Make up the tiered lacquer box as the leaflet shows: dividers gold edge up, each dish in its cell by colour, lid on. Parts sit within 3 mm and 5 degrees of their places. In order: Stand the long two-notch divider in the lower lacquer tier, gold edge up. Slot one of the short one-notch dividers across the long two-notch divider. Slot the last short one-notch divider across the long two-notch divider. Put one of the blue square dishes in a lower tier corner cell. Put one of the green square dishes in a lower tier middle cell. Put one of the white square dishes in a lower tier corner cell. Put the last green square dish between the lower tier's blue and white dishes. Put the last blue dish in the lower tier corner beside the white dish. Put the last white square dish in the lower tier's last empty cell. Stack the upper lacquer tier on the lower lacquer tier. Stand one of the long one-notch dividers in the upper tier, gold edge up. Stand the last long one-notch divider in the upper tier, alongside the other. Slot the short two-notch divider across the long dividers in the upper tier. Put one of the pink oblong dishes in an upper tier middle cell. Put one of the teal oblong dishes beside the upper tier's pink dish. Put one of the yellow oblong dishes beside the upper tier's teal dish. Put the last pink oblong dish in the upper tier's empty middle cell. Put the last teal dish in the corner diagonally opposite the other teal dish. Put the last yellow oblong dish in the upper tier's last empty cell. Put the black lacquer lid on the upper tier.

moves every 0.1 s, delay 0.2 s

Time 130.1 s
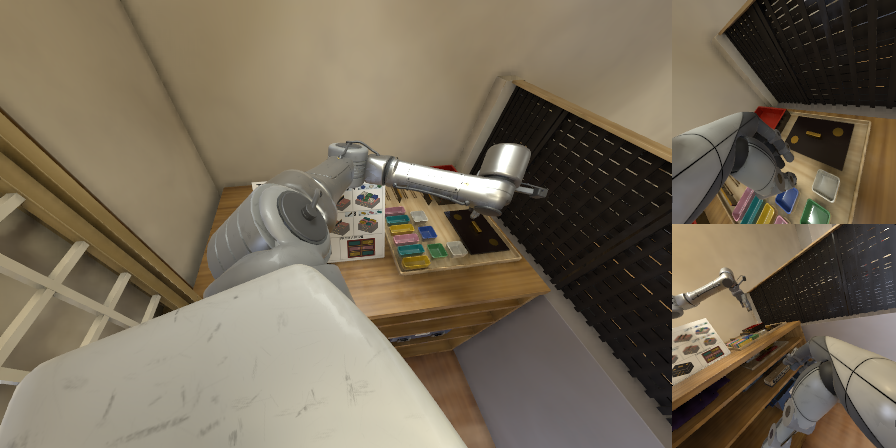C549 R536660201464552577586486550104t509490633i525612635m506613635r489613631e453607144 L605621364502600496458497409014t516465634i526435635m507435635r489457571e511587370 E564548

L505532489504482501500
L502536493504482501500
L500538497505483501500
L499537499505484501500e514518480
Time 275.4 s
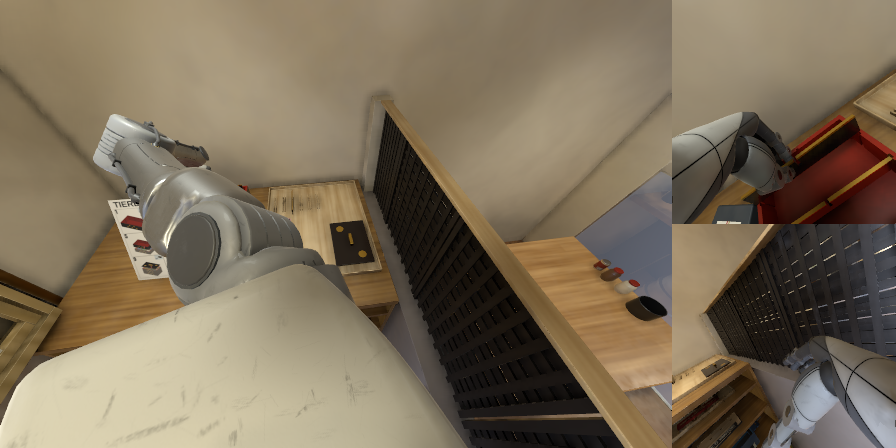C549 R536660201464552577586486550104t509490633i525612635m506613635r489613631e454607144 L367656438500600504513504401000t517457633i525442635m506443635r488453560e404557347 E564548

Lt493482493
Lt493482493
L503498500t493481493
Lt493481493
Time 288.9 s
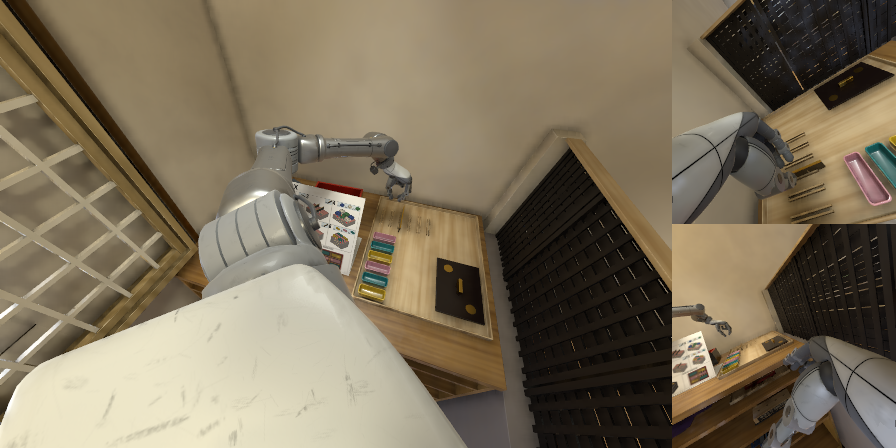C549 R536660201464552577586486550104t509490633i525612635m506613635r489613631e454607144 L559648415500600500401500515015t516465634i525434635m506434636r488453560e463571378 E564548

Le508477505
Le508479504
Le508481503
Le506488502
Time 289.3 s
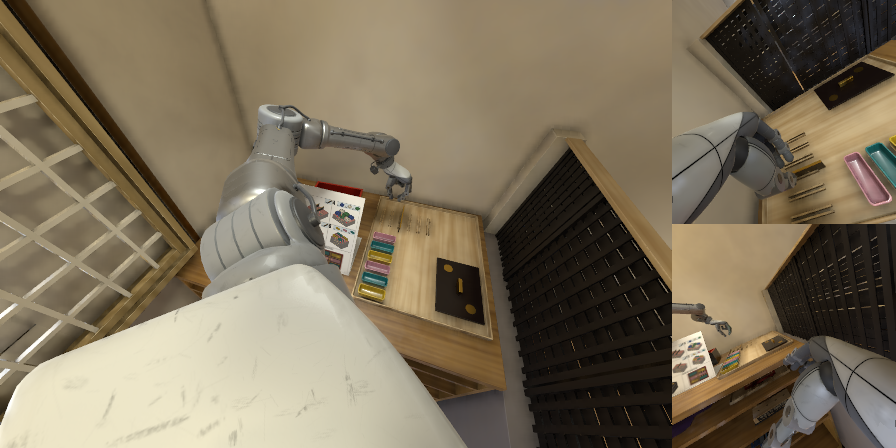C549 R536660201464552577586486550104t509490633i525612635m506613635r489613631e453607144 L559647415500600500401500515015t516465634i525434635m506434636r488453560e466561380 E564548

hold
hold
hold
L510500502500502500500m501501500r501504511
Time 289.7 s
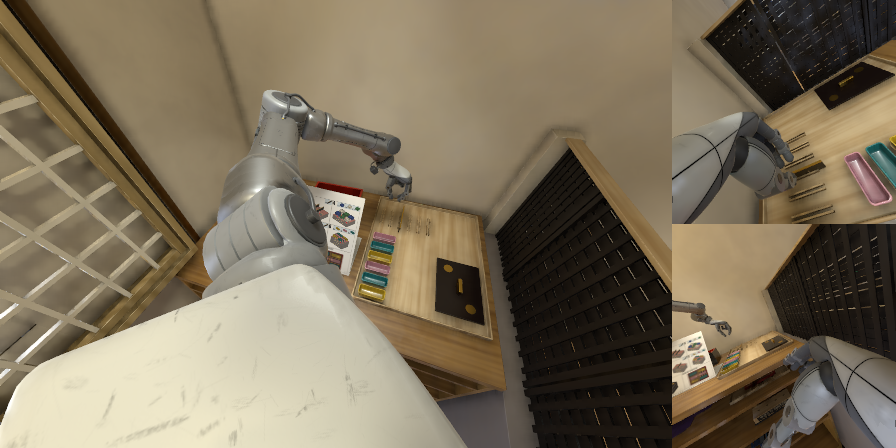C549 R536660201464552577586486550104t509490633i525612635m506613635r489613631e453607144 L558647415500600500401500515015t516465634i525434635m506434636r488453560e468558381 E564548

L521502507500503500500
L529508510500505500500r501503508
L531515510501506500500r500500503
L524525507501506500500e539528495
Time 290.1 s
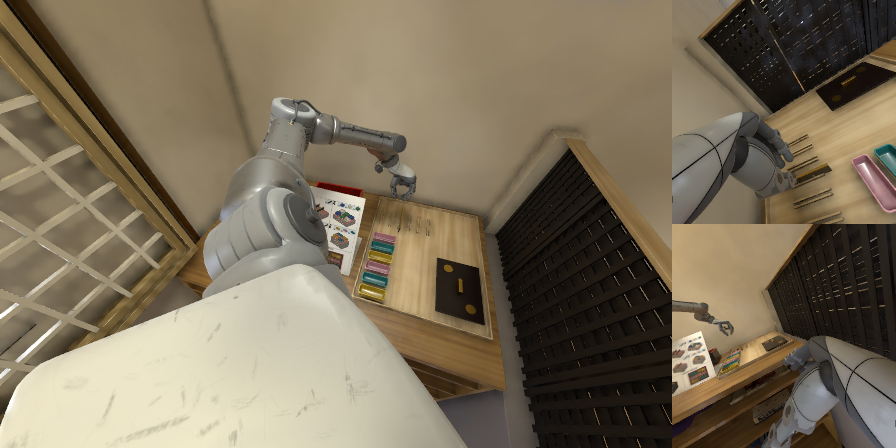C549 R536660201464552577586486550104t509490633i525612635m506613635r489613631e454607144 L566649418500600499402500520014t516465634i525434635m507435636r489457570e477564381 E564548

L514533504501506500500e535528492
L505534501501506500500e529527491
L500531498501505500500
L499525498501503500500
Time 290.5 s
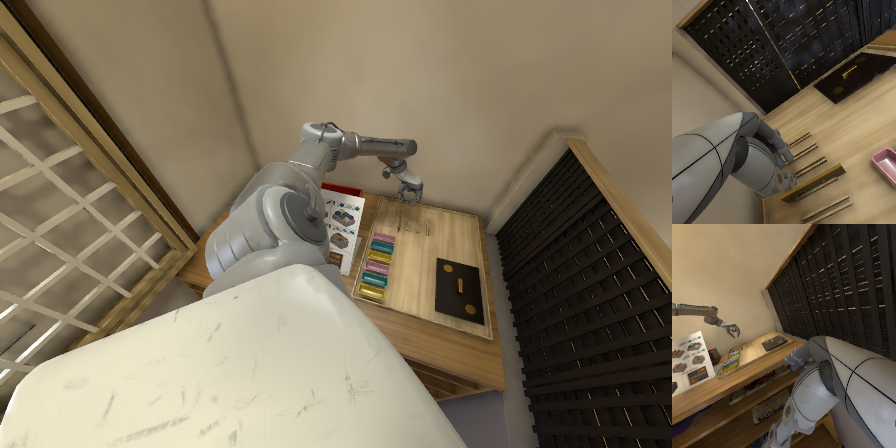C549 R536660201464552577586486550104t509490633i525612635m506613635r489613631e453607144 L573663420500600499404501529014t516465634i525434635m507435636r489457571e492577377 E564548

L499519499501502500500
L499510499
hold
hold
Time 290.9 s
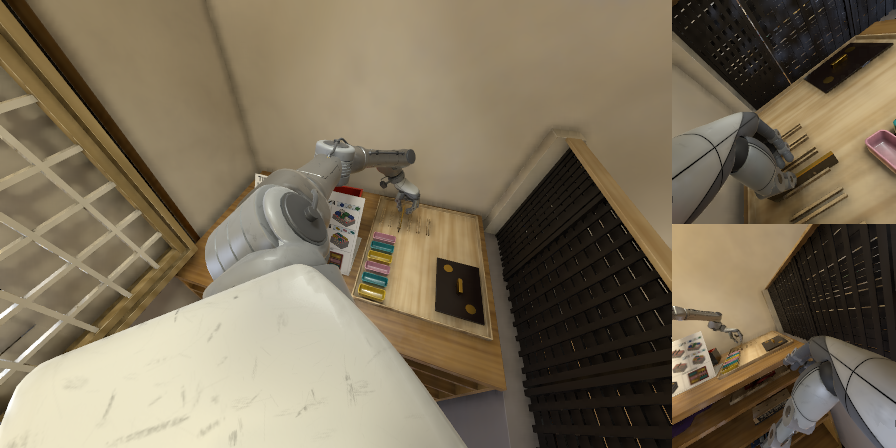C549 R536660201464552577586486550104t509490633i525612635m506613635r489613631e453607144 L573672420501600499405501532014t516465634i525434635m507435636r489457571e498583374 E564548

L499499499
hold
hold
L500498498
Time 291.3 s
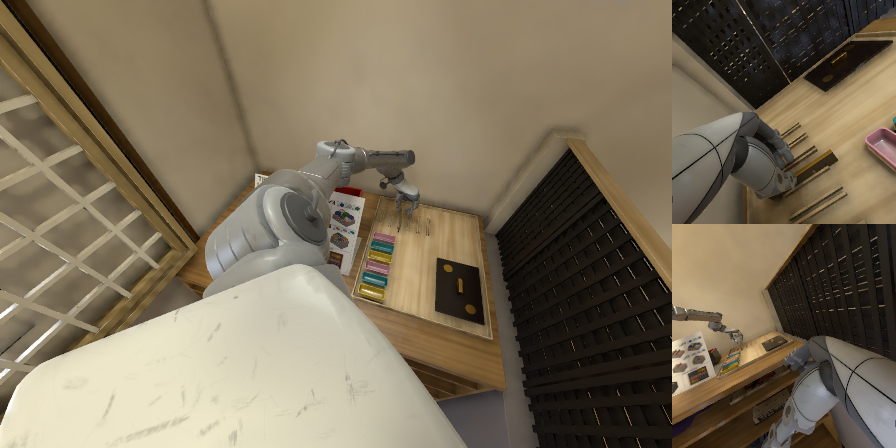C549 R536660201464552577586486550104t509490633i525612635m506613635r489613631e453607144 L573672421500600500405500532014t516465634i525434635m507435636r489457571e498583374 E564548

hold
L499504498
L499514498501499501500
L500520498
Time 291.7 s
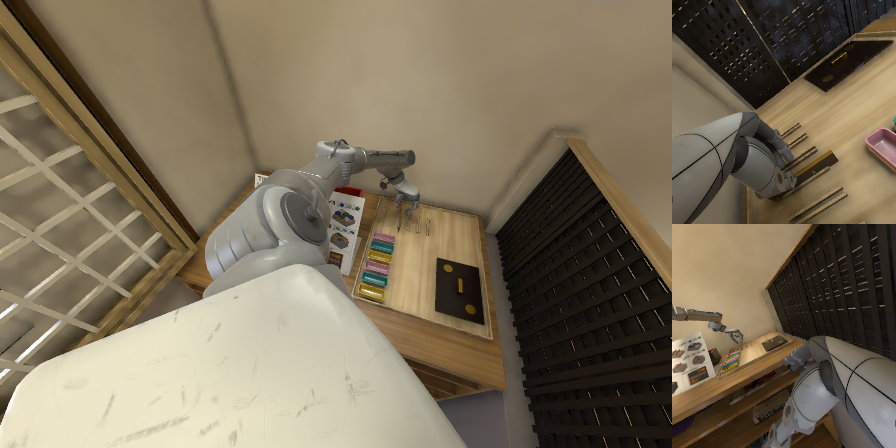C549 R536660201464552577586486550104t509490633i525612635m506613635r489613631e453607144 L573673421500600500405500532014t516465634i525434635m507435636r489457571e498584374 E564548

L500519499
L500512499
L499504499500500500500
hold
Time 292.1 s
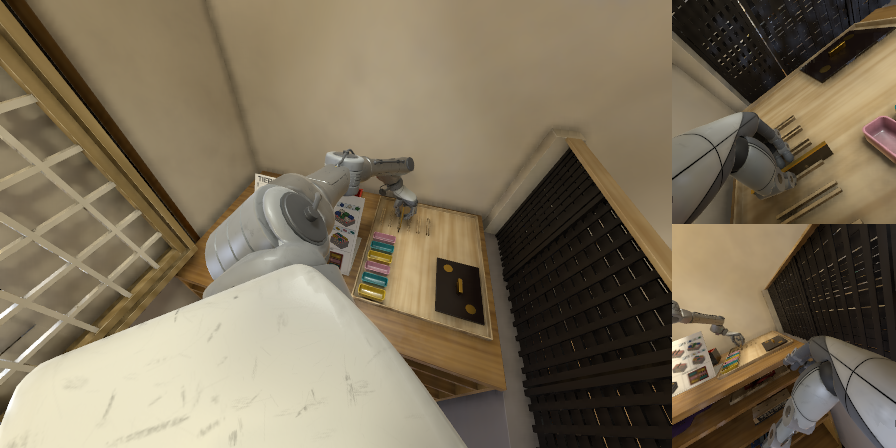C549 R536660201464552577586486550104t509490633i525612635m506613635r489613631e453607144 L573680420500600500405500531014t516465634i525434635m507435636r489457571e503588371 E564548

hold
hold
hold
hold
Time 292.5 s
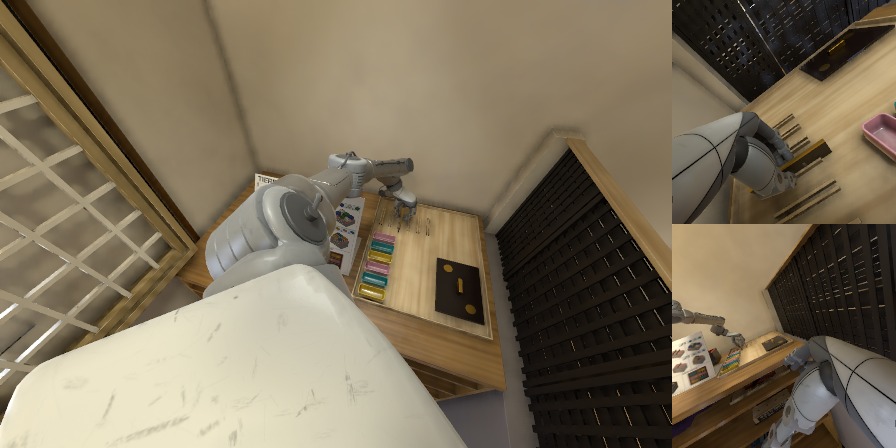C549 R536660201464552577586486550104t509490633i525612635m506613635r489613631e453607144 L573681421500600500405500531014t516465634i525434635m507435636r489457571e505589370 E564548

L498498497
hold
hold
hold
hold
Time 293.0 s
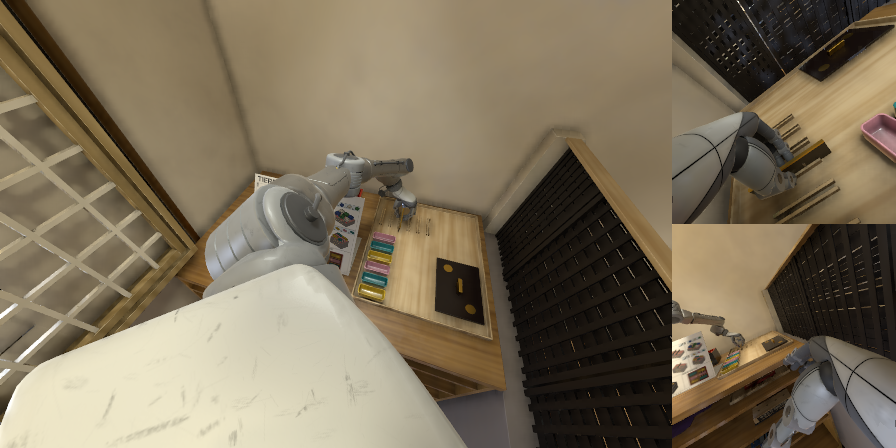C549 R536660201464552577586486550104t509490633i525612635m506613635r489613631e453607144 L573681420500600500405499531014t516465634i525434635m507435636r489457571e504589371 E564548

Lt500498500m500502500
Lt501495500i500504500m500506499
Lt501495500
Lt501495500i500504500m500506500
Lt501495500i500504500m500505500
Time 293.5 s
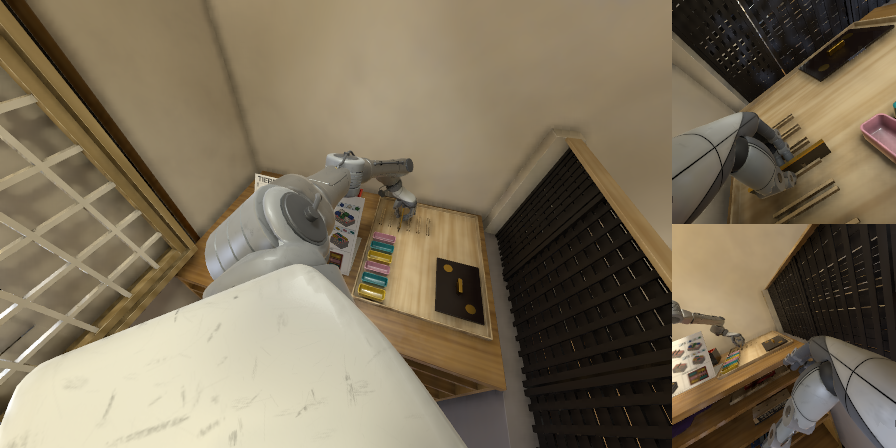C549 R536660201464552577586486550104t509490633i525612635m506613635r489613631e453607144 L573681420500600500405500531011t516463634i525435635m507437636r489457571e504589371 E564548

Lt500497500i500504500m500502500
Lt500500499i500505500m500499499
Li500505500
Lt501491497i499502499m499505498r500500499
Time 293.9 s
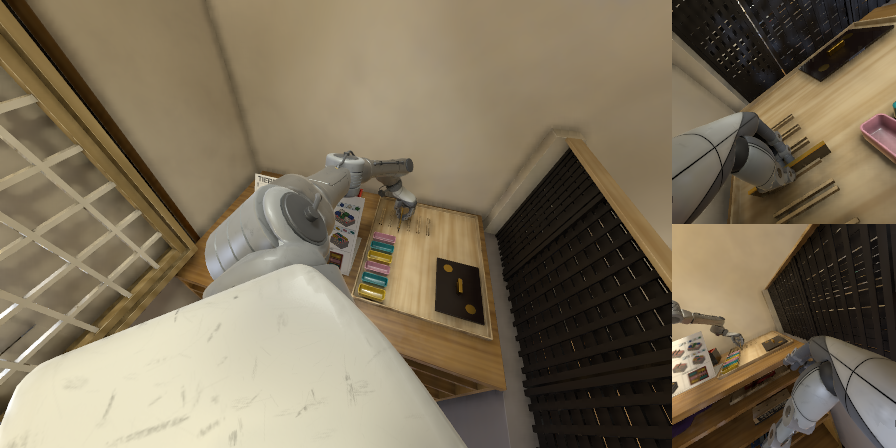C549 R536660201464552577586486550104t509490633i525612635m506613635r489613631e453607144 L573681420500600500405500531002t517459635i526441635m507441636r489457571e504589371 E564548

Lt502482494i498505497m499509497r500500497
Lt503475491i498508495m499512495
Lt502478492r500500497
Lt502479492i498510496r500500497
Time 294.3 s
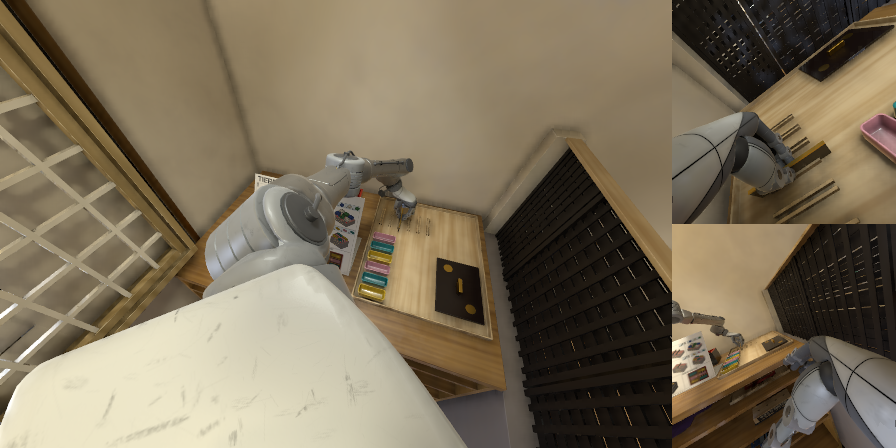C549 R536660201464552577586486550104t509490633i525612635m506613635r489613631e453607144 L573681420500600500405500531000t517457634i525442635m507442635r489457570e504589371 E564548

Lt502479492r500500497
Lt502479492m498512494r500500497
L499498498t502479492r500499497
L499491499t502479492r500499497
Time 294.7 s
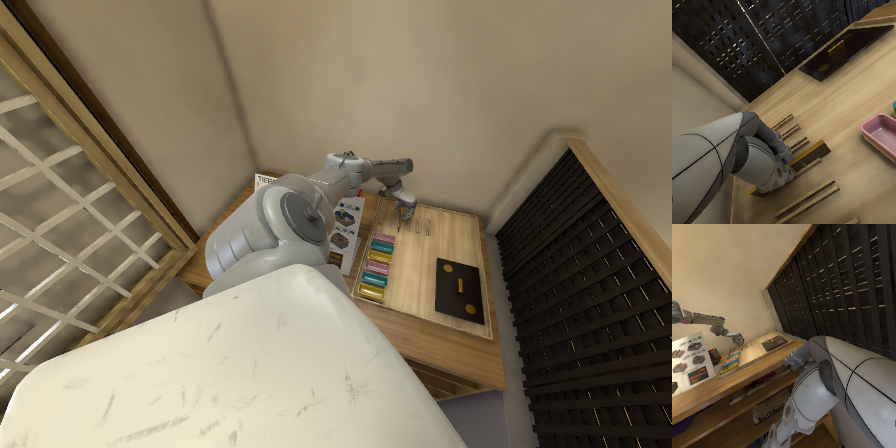C549 R536660201464552577586486550104t509490633i525612635m506613635r489613631e453607144 L573681420500600500405500531000t517457634i526442635m508442635r489457566e504589371 E564548

L499482499t502479492r500499497
L499474498t502479492
L499470498t502479492r500499498e482479511
L500479498t502479492
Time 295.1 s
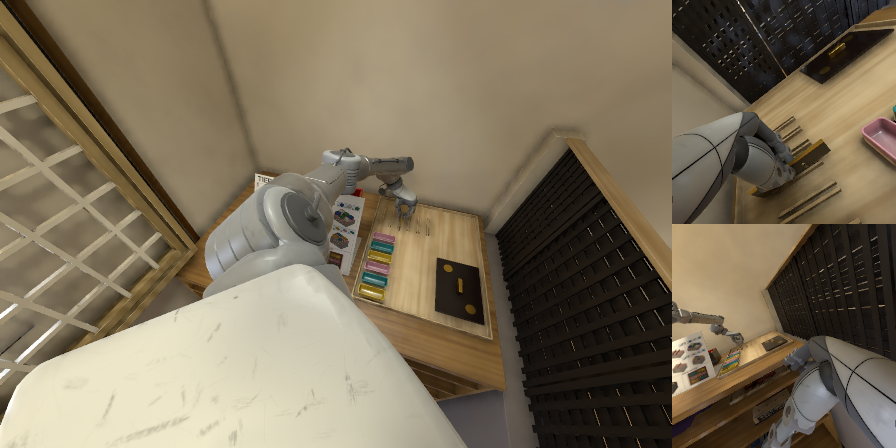C549 R536660201464552577586486550104t509490633i525612635m506613635r489613631e453607144 L572676420499600500405499531000t517457634i526442635m507442635r489456562e497585374 E564548

L500491498t502479492r500498499
Lt502480492
L500499499t502480492
L499498499t502480492
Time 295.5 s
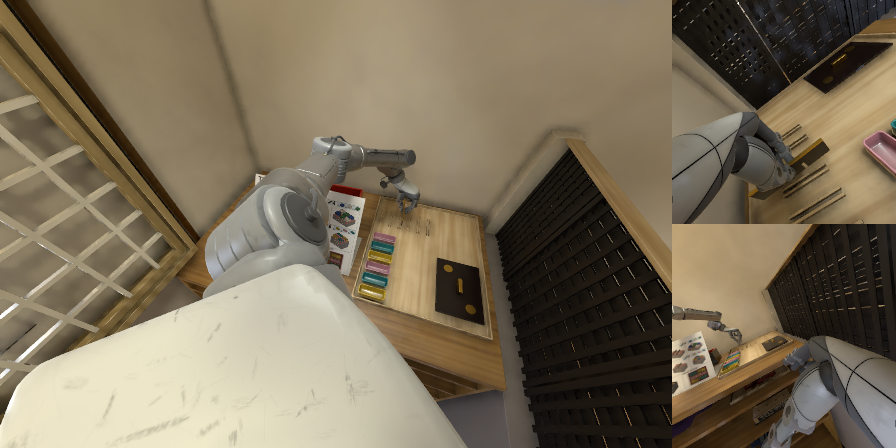C549 R536660201464552577586486550104t509490633i525612635m506613635r489613631e453607144 L573670420499600500405499531000t517457634i526441635m507442635r489454560e495581376 E564548

L497487499t501480492
L494475500t501480492
L485468502500500499500t501480492
L474466504t501480492
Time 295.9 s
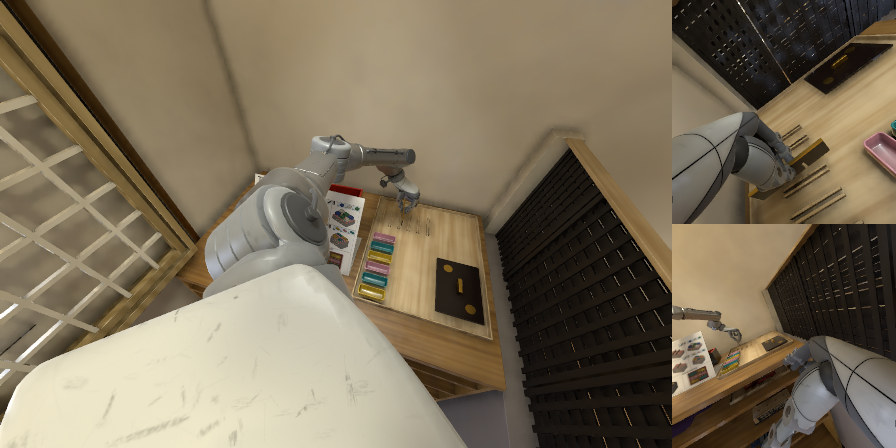C549 R536660201464552577586486550104t509490633i525612635m506613635r489613631e453607144 L572667420499600500405499531000t517457634i526442635m507443635r489453560e491578377 E564548

L462471508500501499500t501480492
L454479510t501480492m499512493e466479504
L449487511t501480492e467482501
L448493512t501480492e471487499
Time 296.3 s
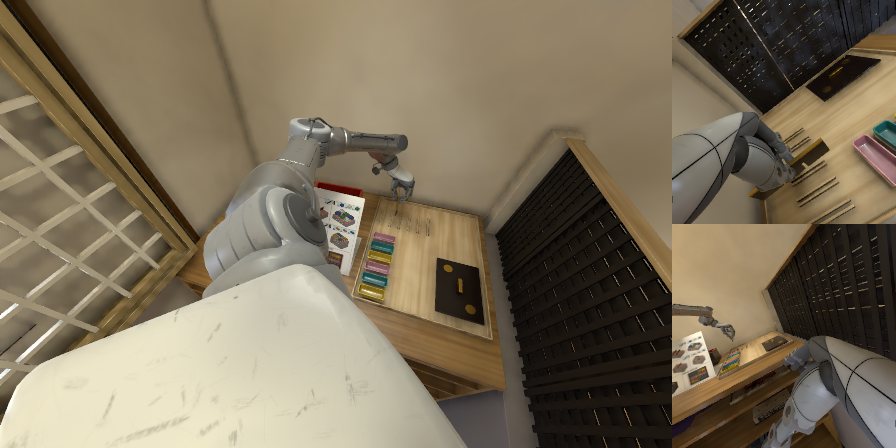C549 R536660201464552577586486550104t509490633i525612635m506613635r489613631e453607144 L559654423501600501405500532000t517457634i526441635m507443635r489453560e476568380 E564548

L448497511t501480492
L447498511500501499500t501480492
L447498511t501480492
L447499511t501480492
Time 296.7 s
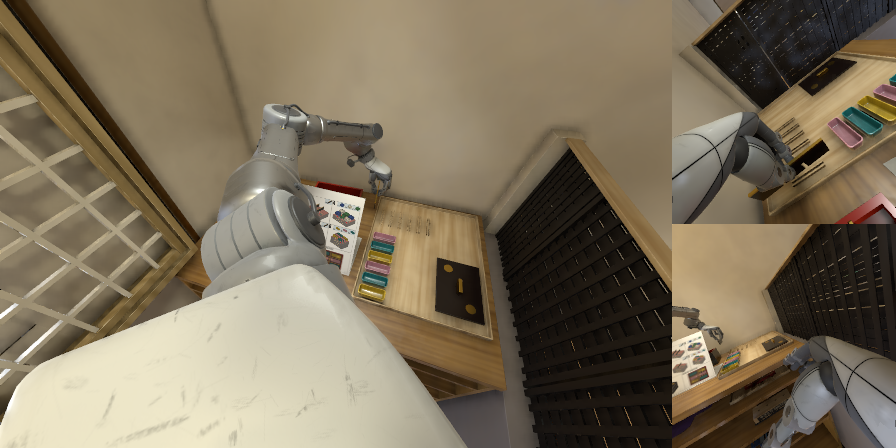C549 R536660201464552577586486550104t509490633i525612635m506613635r489613631e454607144 L540652428501600501405501532000t517457634i526441635m507443635r489453560e466564380 E564548

L449500511t501480492
L452500511500500500500t501480492
L458501509t501480492
L464502507t501480492
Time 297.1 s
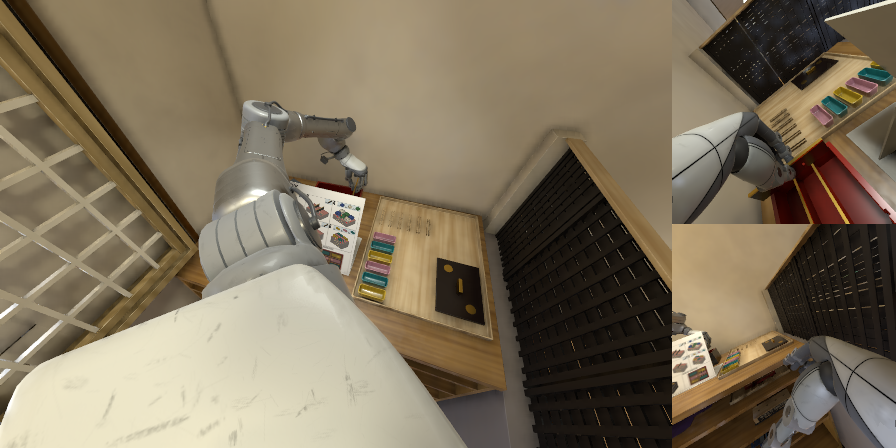C549 R536660201464552577586486550104t509490633i525612635m506613635r489613631e454607144 L515652435503600501406502533000t517457634i526441635m507443635r489453560e455562378 E564548

L474506504t500480492e501506500
L483510502t500480492
L492507501t500480492
Lt500480492
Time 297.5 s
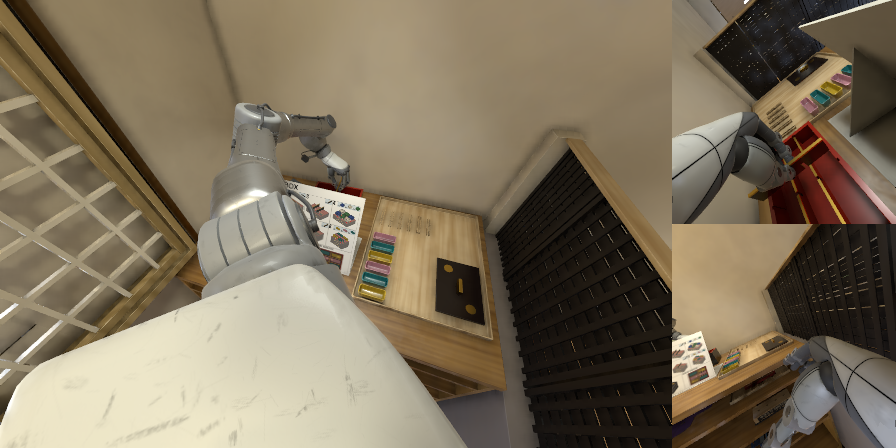C549 R536660200464552577586486550104t509490633i525612635m506613635r489613631e454607144 L501654438503600501406502533000t517457634i526441635m507443635r489453560e454564377 E564548

Lt500480492
Lt500480492
Lt500480492m499512493
L501500498500502500500t500480492
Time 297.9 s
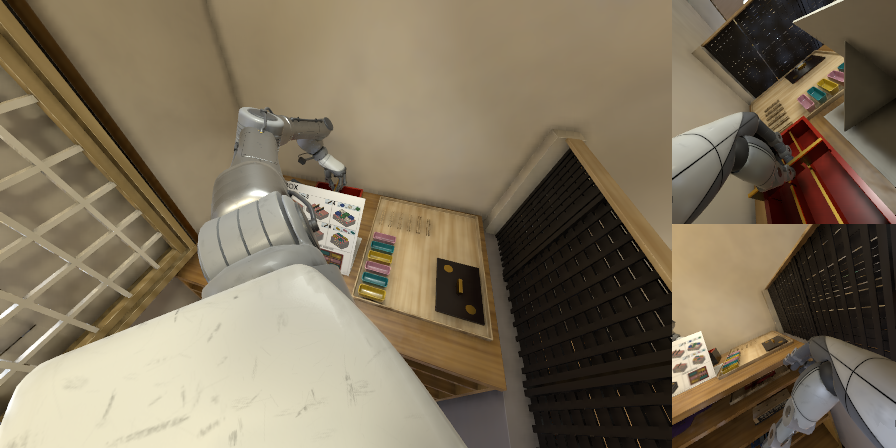C549 R536660200464552577586486550104t509490633i525612635m506613635r489613631e454607144 L499656438502600501406502533000t517457634i526441635m507443635r489453560e454565377 E564548

L502502498499503501500t500480492
L502504498t500480492
L501506499t500480492
L500507498t500480492
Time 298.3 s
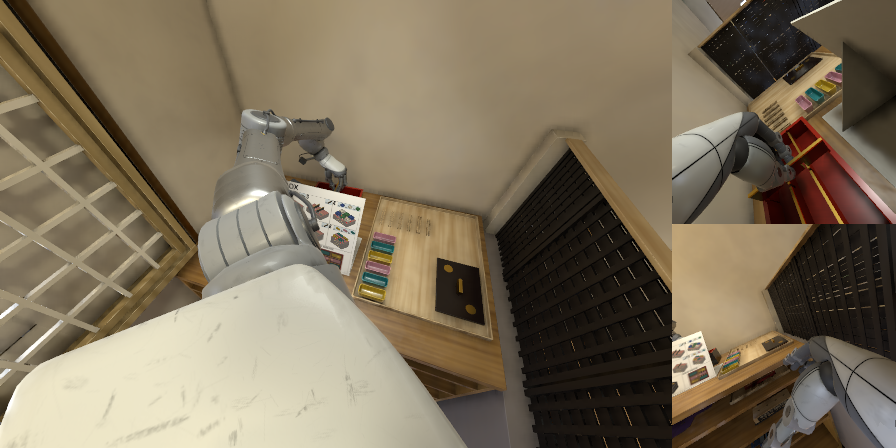C549 R536660201464552577586486550104t509490633i525612635m506613635r489613631e454607144 L500657438502600500406502535000t517457634i526441635m506443635r489453560e456567377 E564548

L499507498t500480492
L499504499t500480492
L500501499t499480492
Lt499480492
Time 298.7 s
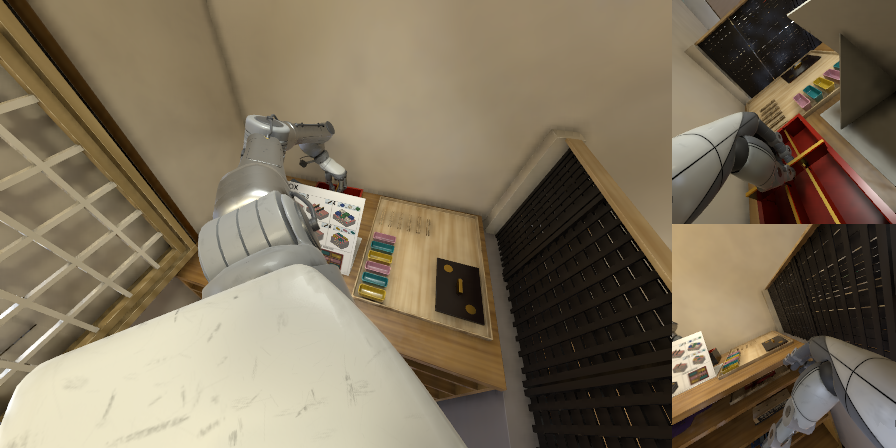C549 R536660201464552577586486550104t509490633i525612635m506613635r489613631e454607144 L500660438502600500406502535000t517457634i526441635m506443635r489453560e457569377 E564548

Lt499480492
L500499499t499480492
L500500500498500501500t499480492
L501501500496501501500t499480492
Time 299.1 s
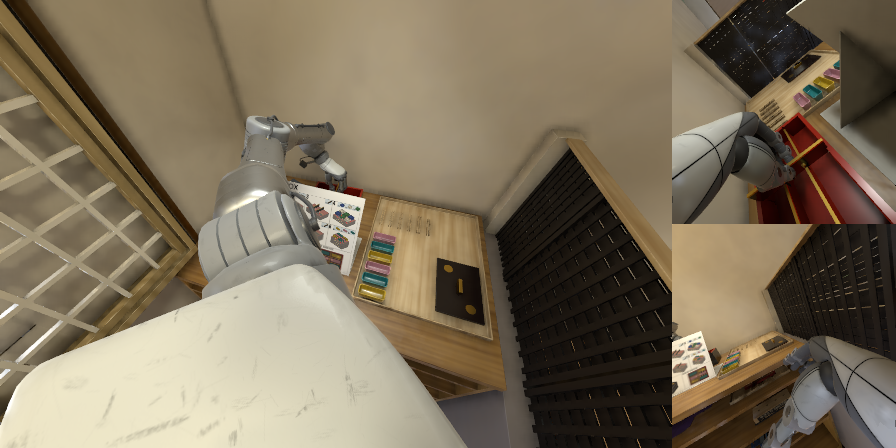C549 R536660200464552577586486550104t509490633i525612635m506613635r489613631e454607144 L500660438502600500406501535000t517457634i526442635m506443635r489453560e457570377 E564548

L502504499497501501500t499480492
L501507499t499480492
L500508498t499480492
L500507498t499480492
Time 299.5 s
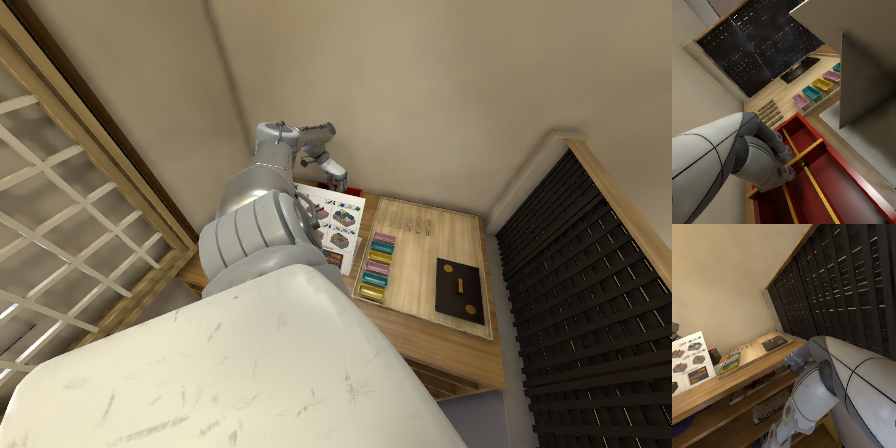C549 R536660200464552577586486550104t509490633i525612635m506613635r489613631e453607144 L500663438500600496407502536000t517457635i526442635m506443635r489453560e463574377 E564548

L500507498t499480492
L500507499t499480492
L500507499t499480492
L501506499t499480492
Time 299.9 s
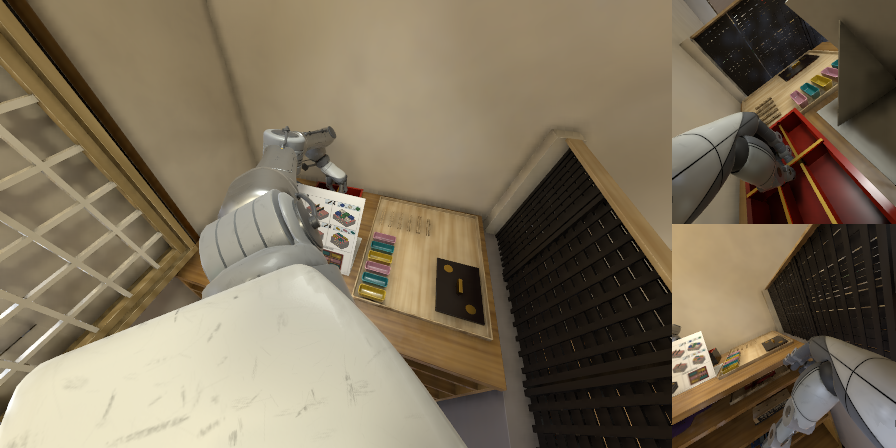C549 R536660201464552577586486550104t509490633i525612635m506613635r489613631e454607144 L500667438500600496407502536000t517457635i526442635m506443635r489453560e467578377 E564548

L500504498t498480492
Lt498480492
Lt498480492
Lt498480492
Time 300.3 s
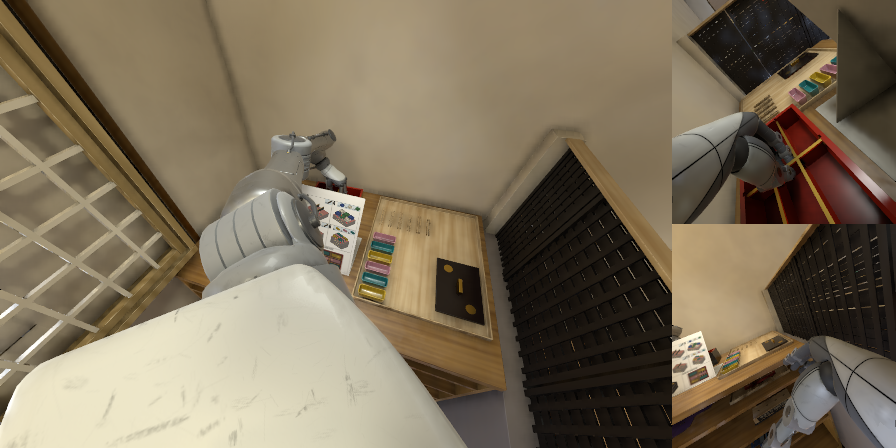C549 R536660201464552577586486550104t509490633i525612635m506613635r489613631e454607144 L500669438500600496407502536000t517457634i526442635m506443635r489453560e470580377 E564548

Lt499497498i500496500m500497499
Lt499505499i499496500m500496500
Lt499504499i499496501m499495500
Lt499506499i499496500m499495500
Lt499506500i500496500m500495500
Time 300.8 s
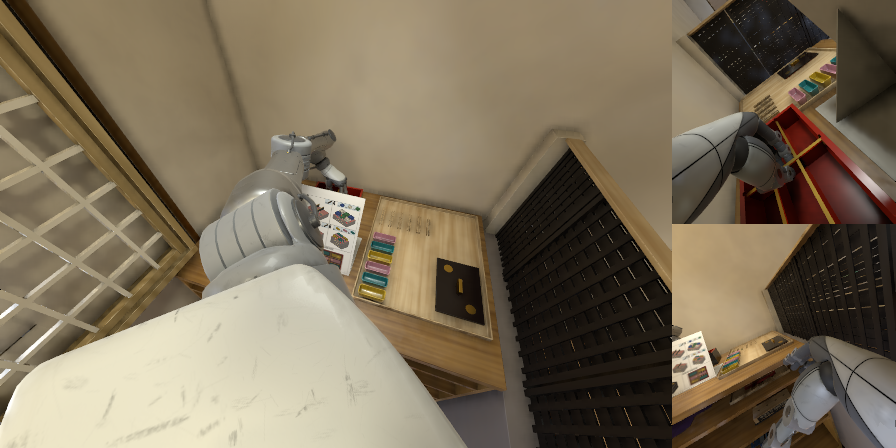C549 R536660201464552577586486550104t509490633i525612635m506613635r489613631e454607144 L500669438500600496407501536004t517459634i525438635m506440634r489453560e470580377 E564548

Lt499503501m501497501
Li500499500
hold
hold
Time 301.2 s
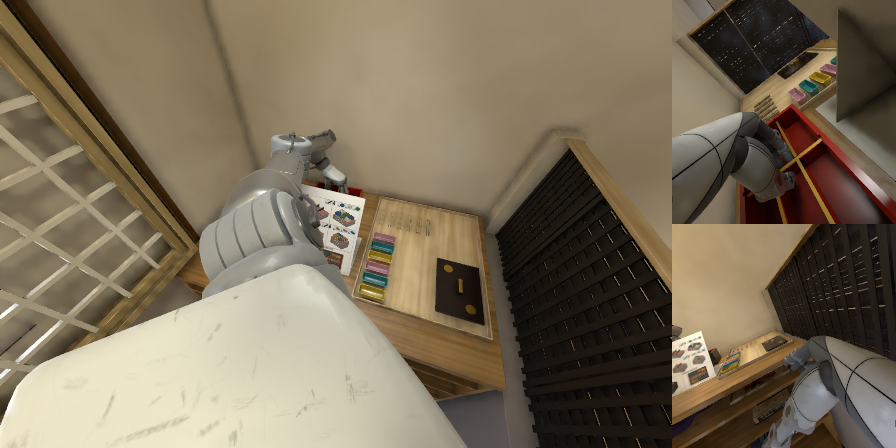C549 R536660201464552577586486550104t509490633i525612635m506613635r489613631e454607144 L500669438500600496407501536014t516465634i525434635m506435635r489453560e470580377 E564548

hold
L500486498
L500472498
L499461498501496501500e466463504
L500454497501492501500e465453501
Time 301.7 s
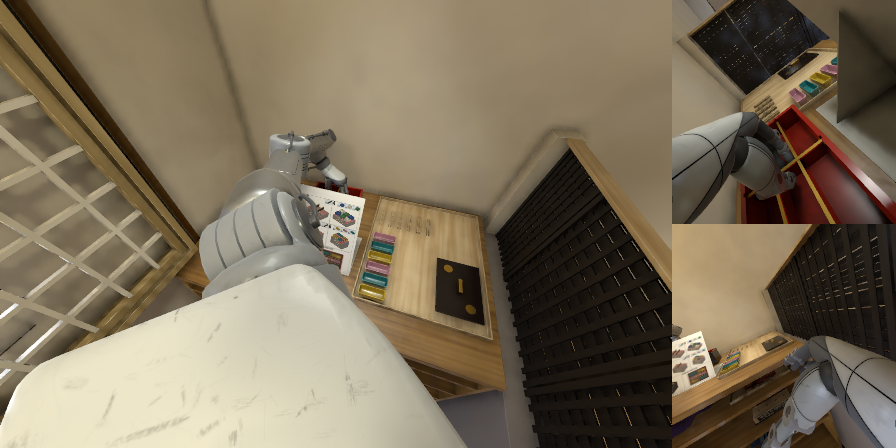C549 R536660200464552577586486550104t509490633i525612635m506613635r489613631e453607144 L500665438500600496407501536014t516465634i525434635m507435635r489453560e463575377 E564548

L501449496501489502500e468448498
Re499500502 L502446496501487503500e475444496
L503445496501486503500
L504445496501485503500
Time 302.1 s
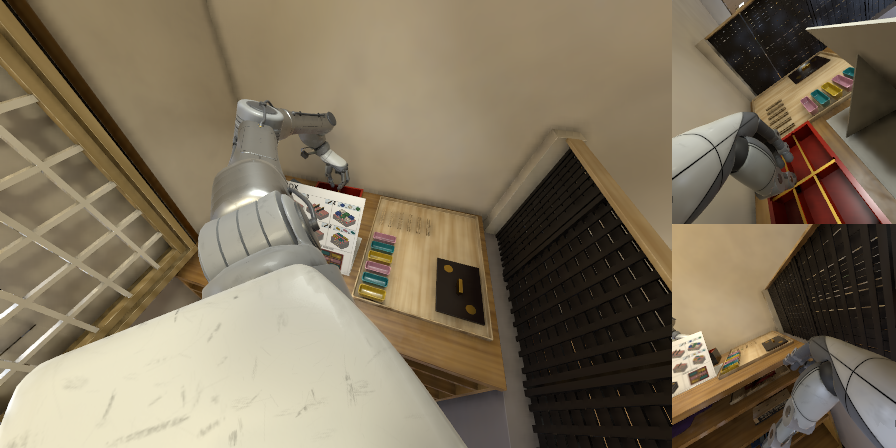C549 R536660200464552577586486550104t509490633i525612635m506613635r489613631e454607144 L501645438497600498403497524014t516465634i525434635m507435635r489453560e450551377 E564548

L506447495501485504500
L508447494500485504500
L511447492500485504500
L513448490500484504500
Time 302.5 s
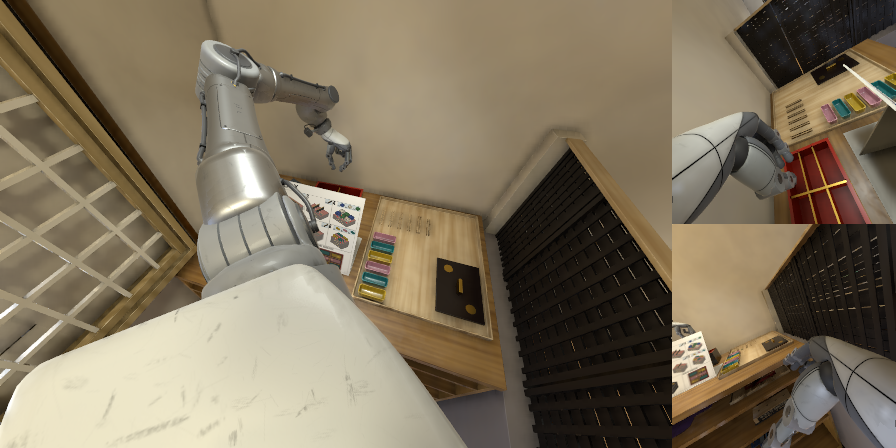C549 R536660201464552577586486550104t509490633i525612635m506613635r489613631e454607144 L502622436491600498400491501014t516465634i525434635m507435635r489453560e445528372 E564548

L519452486500484504500
L525458482499485504500
L533471477499486504500
L539485473499486504500
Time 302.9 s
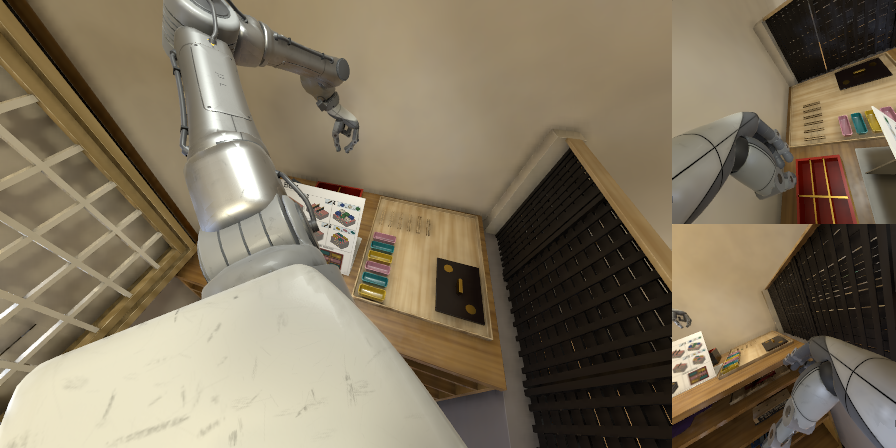C549 R536660201464552577586486550104t509490633i525612635m506613635r489613631e454607144 L509601432485599496404485478014t516465634i525434635m507435635r489453560e444512366 E564548

L540495472499487504500
L537499474499488503500
L530504479499490502500
L523506484500493501500
